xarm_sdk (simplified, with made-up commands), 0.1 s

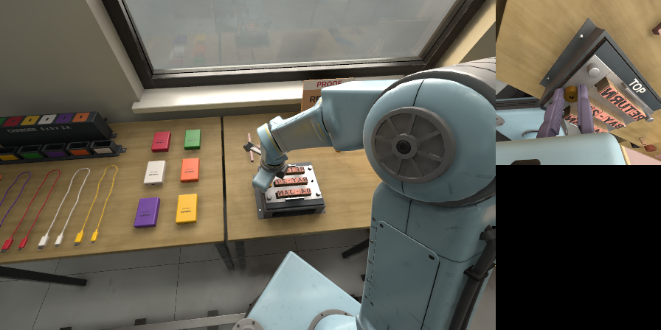R 290 377 84, 0 1 -100, 99 13 0, 21. Base. Camera -4 230 628, 45 35 -82, 62 -78 0
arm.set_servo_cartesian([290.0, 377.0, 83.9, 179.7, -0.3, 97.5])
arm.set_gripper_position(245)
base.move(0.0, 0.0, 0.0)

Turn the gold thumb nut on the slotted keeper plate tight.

arm.set_servo_cartesian([291.5, 375.0, 83.9, 179.7, -0.3, 88.9])
arm.set_gripper_position(181)
base.move(-0.1, 0.1, 0.0)
